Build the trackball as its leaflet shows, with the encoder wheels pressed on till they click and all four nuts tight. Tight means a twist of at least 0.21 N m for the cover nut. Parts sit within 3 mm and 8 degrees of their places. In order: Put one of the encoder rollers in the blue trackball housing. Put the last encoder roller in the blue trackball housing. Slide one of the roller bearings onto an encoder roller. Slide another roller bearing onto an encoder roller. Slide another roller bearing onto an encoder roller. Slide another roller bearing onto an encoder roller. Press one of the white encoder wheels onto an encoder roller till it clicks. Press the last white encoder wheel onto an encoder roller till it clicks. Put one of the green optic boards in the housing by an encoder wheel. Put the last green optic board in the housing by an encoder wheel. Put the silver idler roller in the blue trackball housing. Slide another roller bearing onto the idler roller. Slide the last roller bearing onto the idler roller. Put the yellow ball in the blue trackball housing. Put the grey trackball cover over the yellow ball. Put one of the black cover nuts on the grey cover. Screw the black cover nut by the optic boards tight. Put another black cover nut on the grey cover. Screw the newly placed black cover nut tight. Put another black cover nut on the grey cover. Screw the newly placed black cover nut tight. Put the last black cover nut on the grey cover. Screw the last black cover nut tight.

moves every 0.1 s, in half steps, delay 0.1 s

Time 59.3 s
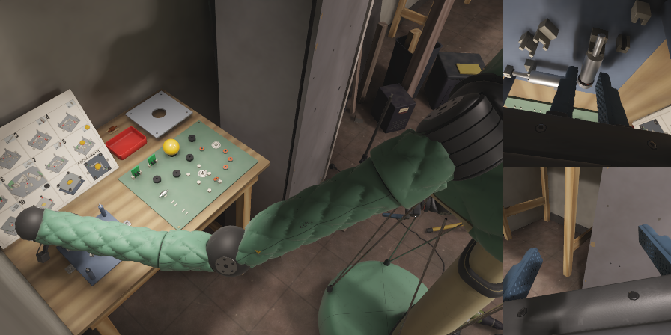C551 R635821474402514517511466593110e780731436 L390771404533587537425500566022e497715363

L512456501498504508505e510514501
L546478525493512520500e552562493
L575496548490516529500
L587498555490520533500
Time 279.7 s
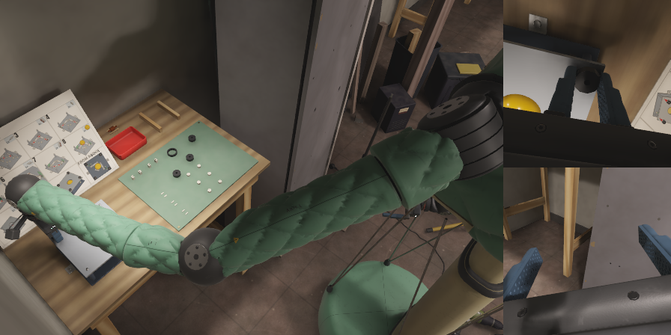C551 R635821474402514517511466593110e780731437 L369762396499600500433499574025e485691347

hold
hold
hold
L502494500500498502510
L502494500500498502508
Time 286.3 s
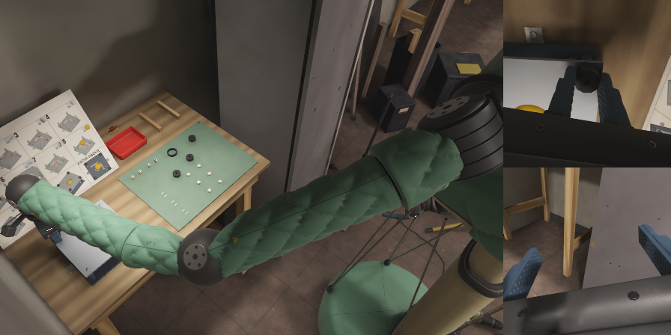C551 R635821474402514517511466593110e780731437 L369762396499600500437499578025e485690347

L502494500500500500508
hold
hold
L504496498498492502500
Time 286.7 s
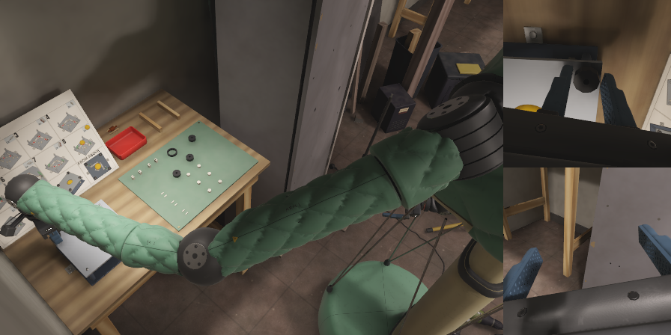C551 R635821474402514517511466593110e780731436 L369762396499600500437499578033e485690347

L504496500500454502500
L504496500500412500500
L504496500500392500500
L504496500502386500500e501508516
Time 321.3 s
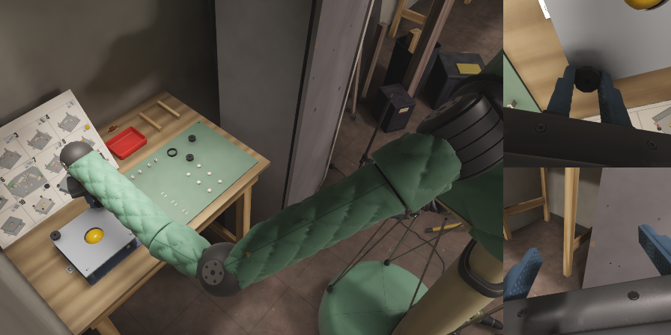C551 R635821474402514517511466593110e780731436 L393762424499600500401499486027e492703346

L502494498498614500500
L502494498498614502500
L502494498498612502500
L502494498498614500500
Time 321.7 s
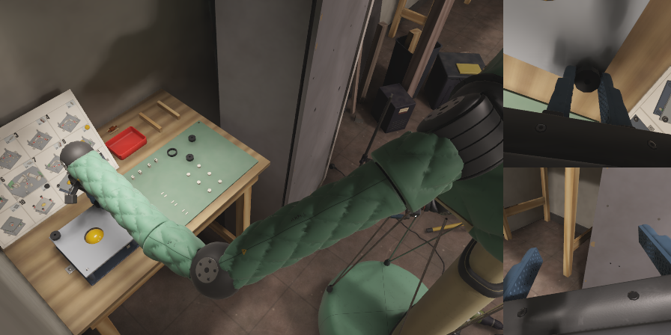C551 R635821474402514517511466593110e780731436 L393762424499600500423499564027e490698343

L502494498498614500500
L500494498498590500500
L500494498498542502500
hold
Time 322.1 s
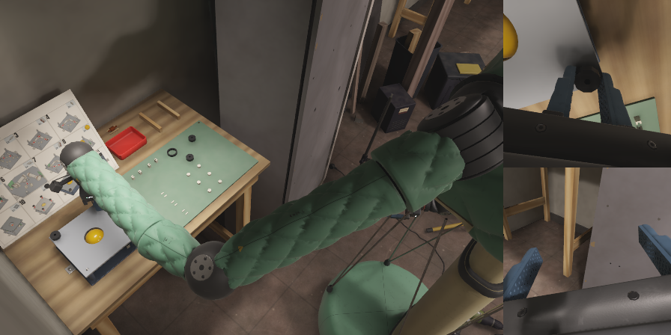C551 R635821474402514517511466593110e780731436 L393762424500600500483500599027e489694341

hold
L500494498498500500510
L500494498498500500506
hold
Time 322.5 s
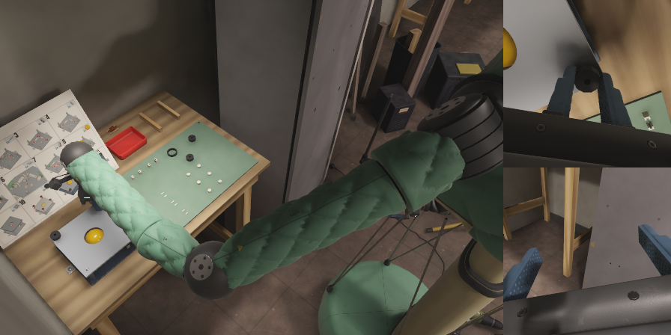C551 R635821474402514517511466593110e780731436 L393762424500600500485500599033e488694341

L502496502500498502500
L504496502500490502500
L504494500500452500500
L504494500500412500500
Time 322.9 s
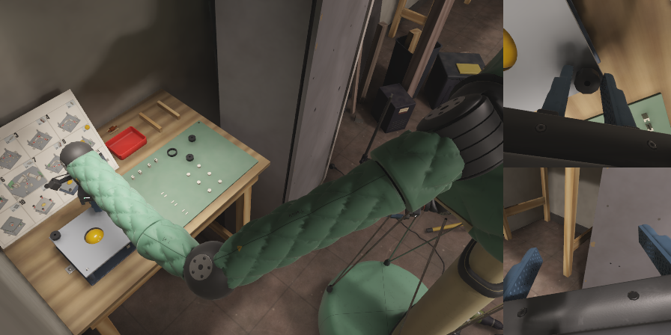C551 R635821474402514517511466593110e780731436 L393762424499600500478500598033e489695342

L504496500500392500500
L502496500500388502500
L502496500500388502500
L504496500502386500500
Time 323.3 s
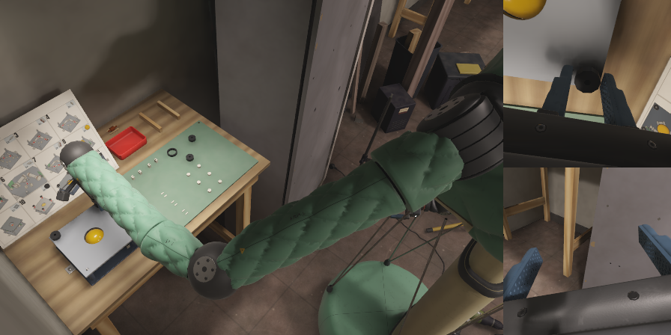C551 R635821474402514517511466593110e780731436 L393762424499600500422499562033e490699343

L504496498502386500500
L502496500500388502500
L502496502500386502500
L502496500500388500500
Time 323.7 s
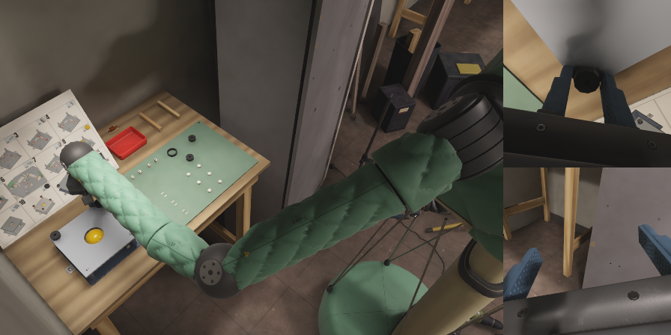C551 R635821474402514517511466593110e780731436 L393762424499600500404499473033e494706347

L504498500500388500500
L504496500500388500500
L504496500502388502500e512528527
L502496500502386502500
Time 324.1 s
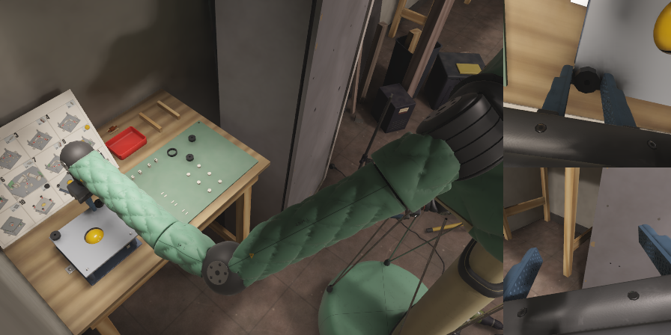C551 R635821474402514517511466593110e780731436 L393762424499600499446499416033e496711350

L502496500500386502500
L504496502500388500500
L502494500500388500500
L504496500500386500500
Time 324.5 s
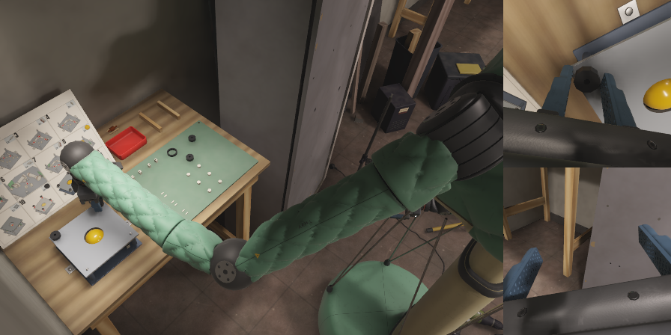C551 R635821474402514517511466593110e780731436 L393762424499600500536500407033e501719359

L502496502500386502500
L502496500500386502500e517526545
L502496500500388502500
L504496500500398502500
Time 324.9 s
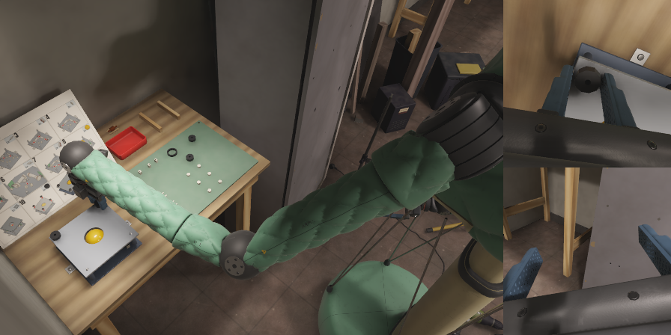C551 R635821474402514517511466593110e780731436 L393762424499600500594500465033e505726368

L504496502500434502500
L502494500500474500500
hold
L504496500500500500467
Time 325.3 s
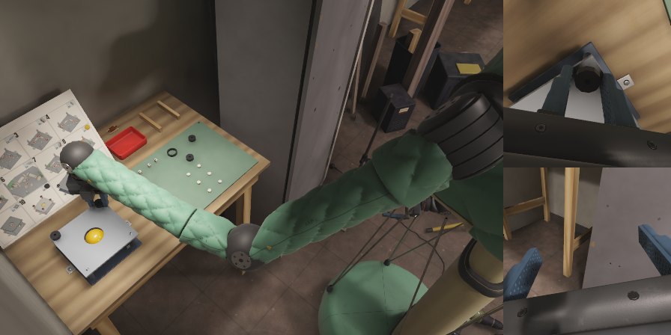C551 R635821474402514516511466593110e780731436 L393762424499600500600501504033e507728372

hold
hold
hold
L502496500500508500500
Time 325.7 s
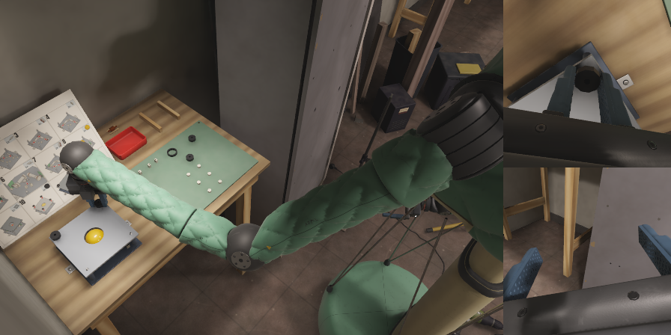C551 R635821474402514517511466593110e780731436 L393762424499600500600501504026e507728372

L502496500500548500500
L502496500500590500500
L502496500498610500500e475466449
L502496500498612500500
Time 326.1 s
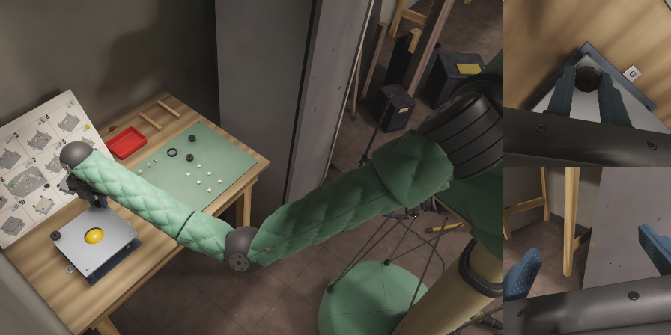C551 R635821474402514516511466593110e780731436 L393762424499600500596500471026e505726368

L502496498498614500500
L502496500500614500500
L502496500498614500500
L502496500498616500500
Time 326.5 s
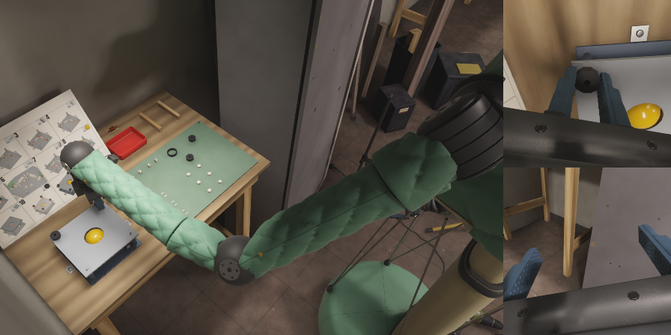C551 R635821474402514517511466593110e780731436 L393762424499600500544500410025e500719358

L502496500498614500500
L502496500498614500500
L502496500498612500500
L502496500498614500500
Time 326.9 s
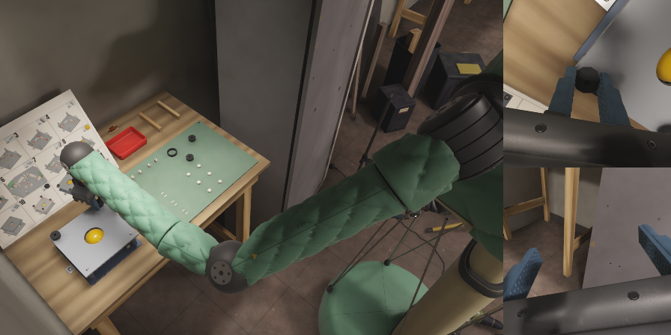C551 R635821474402514517511466593110e780731437 L393762424499600500452500412025e496710350

L502496500498614500500
L502496500496612502500
L502496500496614502500
L502496500498614502500
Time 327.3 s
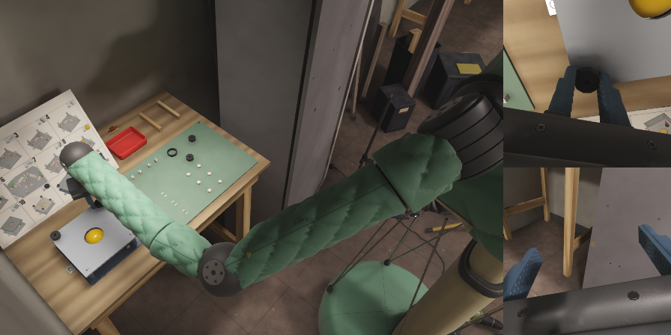C551 R635821474402514517511466593110e780731437 L393762424499600500403499476025e492704346

L502496500498612500500
L502496500498614502500
L502496500498614502500
L502496500498614500500
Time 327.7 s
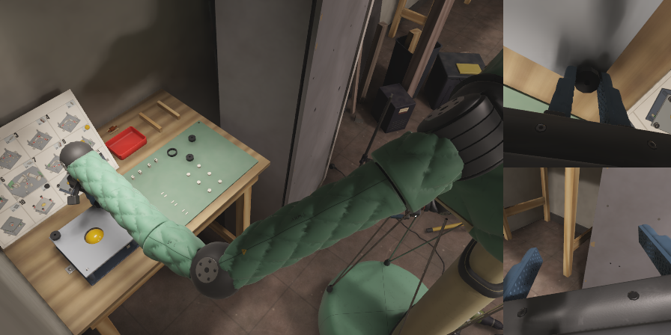C551 R635821474402514517511466593110e780731437 L393762424499600500412499547025e491699344

L502496500498614500500
L502496500498604500500
L502496500498566502500
L504496500498524502500
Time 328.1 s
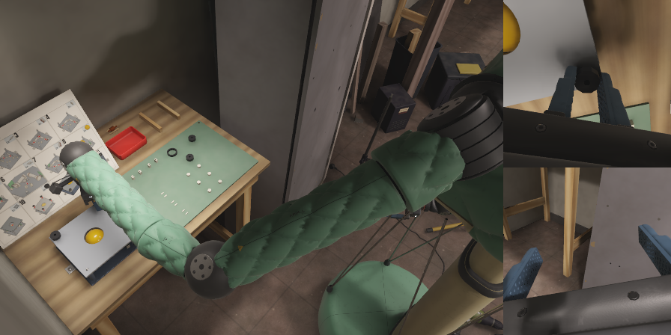C551 R635821474402514517511466593110e780731436 L393762424499600500479500598025e488694342

hold
L504496500500500500500
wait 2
L504496500500500500510
L504496500500500500508
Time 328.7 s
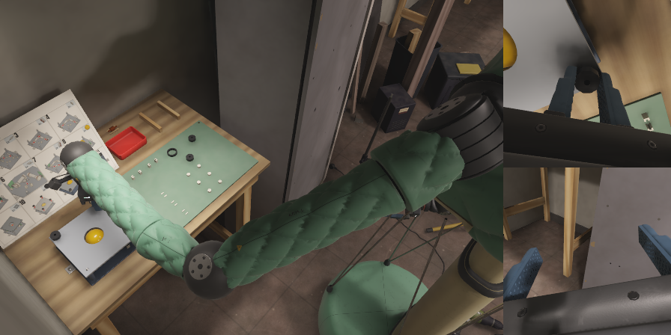C551 R635821474402514517511466593110e780731436 L393762424499600500484500599025e488694341

hold
hold
L502494500500492500500
L502496500500454500500
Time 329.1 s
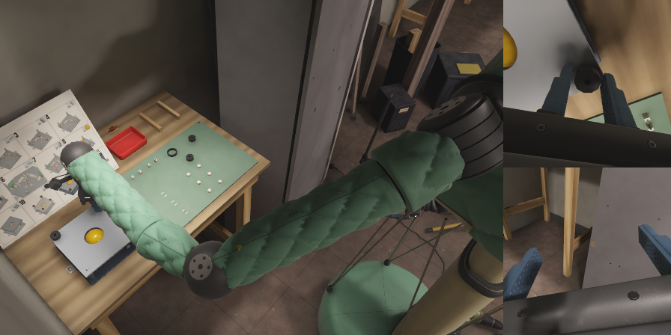C551 R635821474402514517511466593110e780731436 L393762424499600500484500599033e488694341

L502496500500412502500
L502496500500392502500
L502496500502388500500
L504496500502386500500
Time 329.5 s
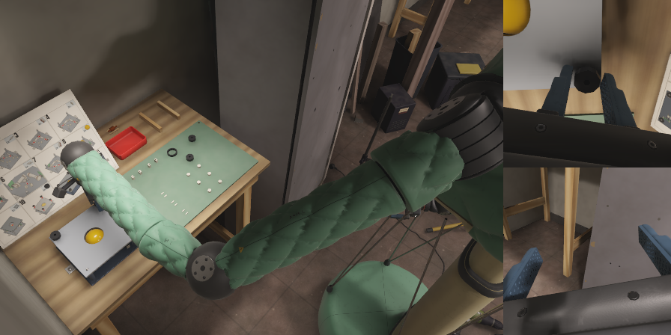C551 R635821474402514517511466593110e780731436 L393762424499600500437499577033e490697342

L504496500500386500500
L504496500500386500500
L502496500500386502500
L502496500500386502500
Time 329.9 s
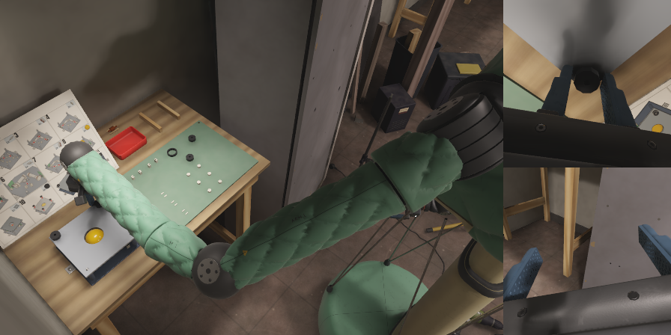C551 R635821474402514517511466593110e780731436 L393762424499600500400499505033e492702345

L502496500500390500500
L504498500502386500500
L504496500500386502500
L504496500500388502500
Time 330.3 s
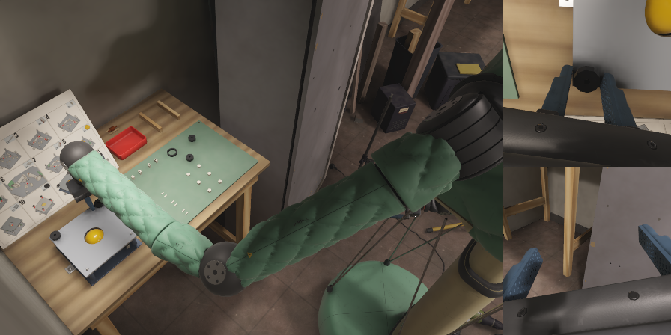C551 R635821474402514517511466593110e780731436 L393762424499600500430499429033e495709349

L502494500500388500500e512526529
L502496500502388500500
L502496500502386502500
L504496500500388502500
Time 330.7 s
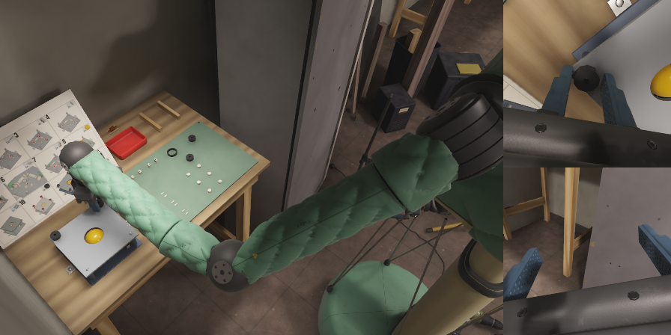C551 R635821474402514517511466593110e780731436 L393762424499600500516500401033e499717355

L504494502500386500500
L502496500500388500500
L502498500500388500500
L502496500500388502500
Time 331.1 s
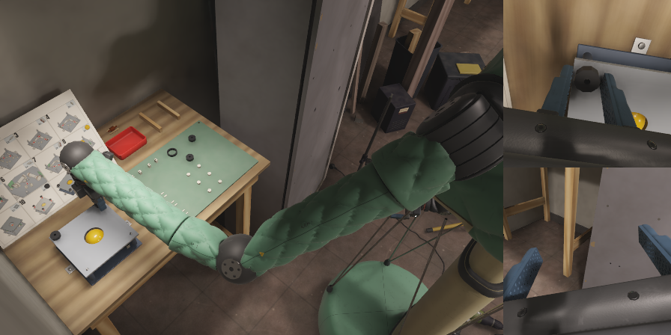C551 R635821474402514517511466593110e780731436 L393762424500600500584500446033e504724365

L504496500500396502500e517520545
L504496500500434502500
hold
hold
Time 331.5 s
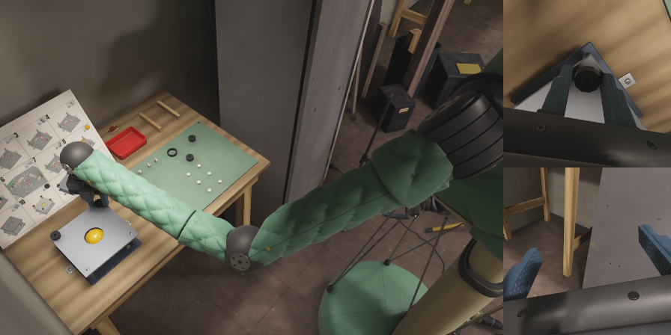C551 R635821474402514517511466593110e780731436 L393762424499600500600501504033e507727371

L502494500500500500467
hold
hold
hold
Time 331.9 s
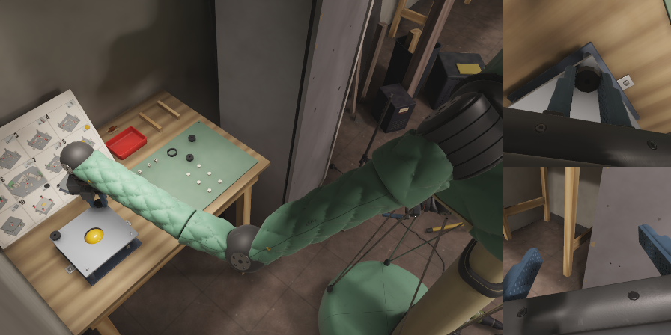C551 R635821474402514517511466593110e780731436 L393762424499600500600501504026e506727371

L502496500500508500500
L502494500498548500500
L502494500498588500500
L502494500500610500500
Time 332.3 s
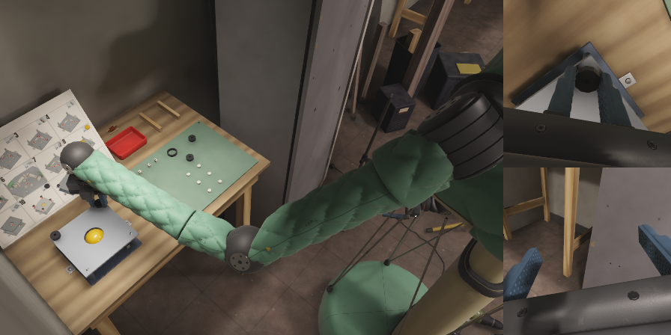C551 R635821474402514517511466593110e780731436 L393762424499600499598501481025e505725367

L502496500500614500500
L502496500498614500500
L502496500498612500500
L504496500498614500500
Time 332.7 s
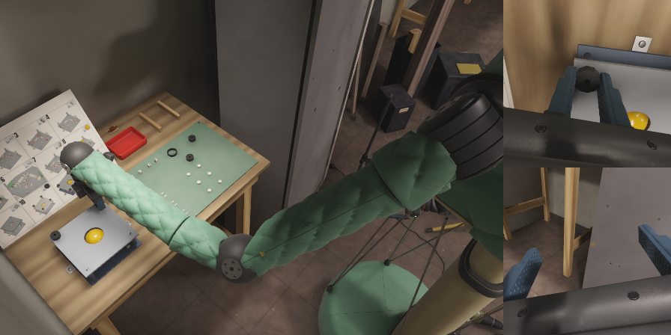C551 R635821474402514517511466593110e780731436 L393762424499600500552501415025e501719358

L504496500498612500500e476460465
L504496500496616500500
L504496500496616500500
L504496500498612500500
